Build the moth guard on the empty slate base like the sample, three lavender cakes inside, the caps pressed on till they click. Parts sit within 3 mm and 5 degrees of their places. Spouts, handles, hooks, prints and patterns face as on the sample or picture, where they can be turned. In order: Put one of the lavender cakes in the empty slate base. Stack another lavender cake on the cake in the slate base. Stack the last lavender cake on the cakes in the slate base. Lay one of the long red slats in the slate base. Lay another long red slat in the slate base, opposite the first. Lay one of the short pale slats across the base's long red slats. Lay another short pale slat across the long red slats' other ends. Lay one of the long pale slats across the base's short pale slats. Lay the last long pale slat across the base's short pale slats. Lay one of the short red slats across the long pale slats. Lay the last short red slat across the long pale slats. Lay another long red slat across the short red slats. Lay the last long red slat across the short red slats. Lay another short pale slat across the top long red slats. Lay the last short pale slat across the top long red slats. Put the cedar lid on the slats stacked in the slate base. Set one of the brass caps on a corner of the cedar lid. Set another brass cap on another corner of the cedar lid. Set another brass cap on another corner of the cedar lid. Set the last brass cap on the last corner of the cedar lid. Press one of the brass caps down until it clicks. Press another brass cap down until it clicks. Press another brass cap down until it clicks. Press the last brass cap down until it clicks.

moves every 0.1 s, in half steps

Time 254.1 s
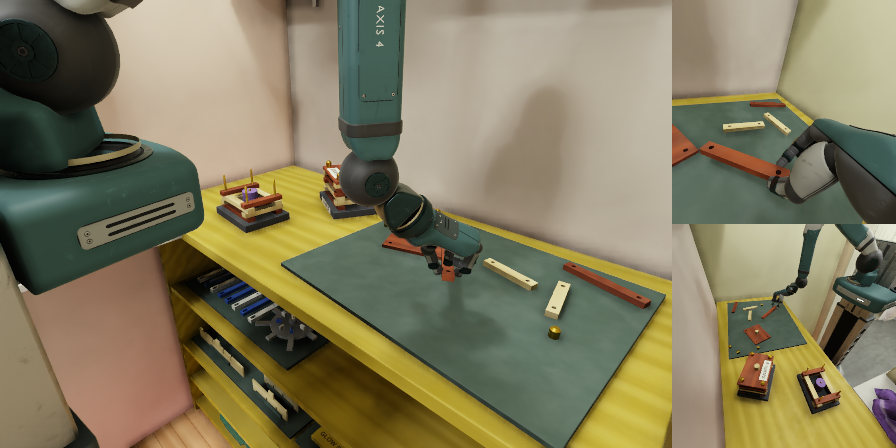C525 R544583389512591540597499475007t515531624i516561625m507544563e500449368

R442474572503482499500
R436472580504480500500
R435472584504478501500
R434472586504476501500
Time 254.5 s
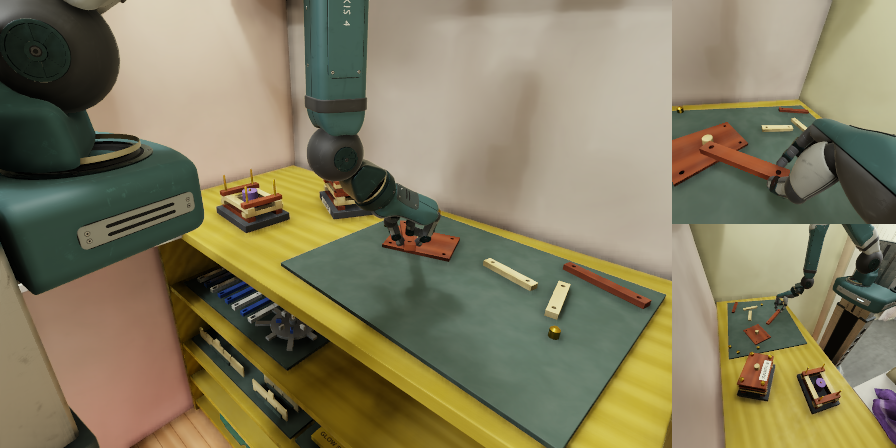C525 R532577402506590543599499488007t515531624i516561625m507544563e493444377

R432472585504476500500
R432472585504476500500
R432470587504474501500
R433470588504474501500
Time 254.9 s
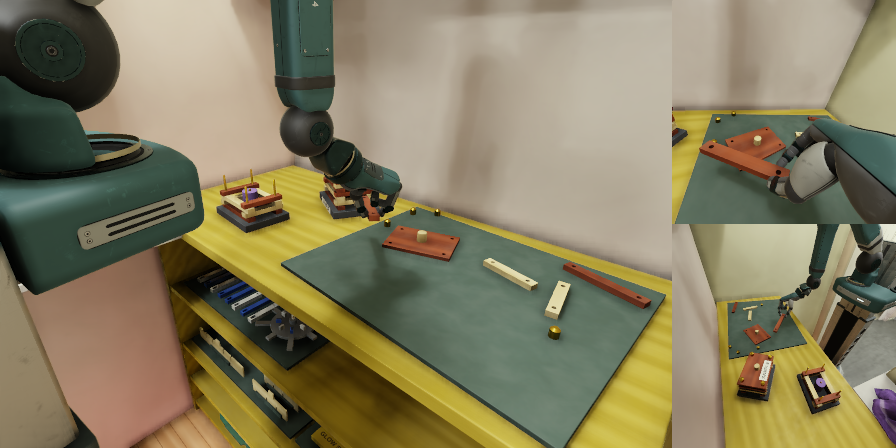C525 R515570422497589546600499508007t515531624i516561625m507544563e482439386

R432472585504474501500
R432472587506476502500
R432470587506476502500
R432472587504474501500
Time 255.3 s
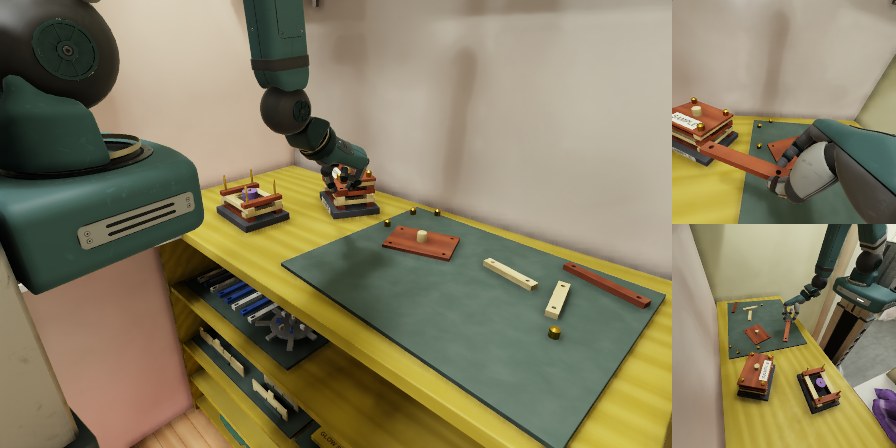C525 R501564439488588547597499526007t515531624i516561625m507544563e471434391

R432474587504474501500
R432478587504476501500
R430484586503478503500
R430490586503478503500
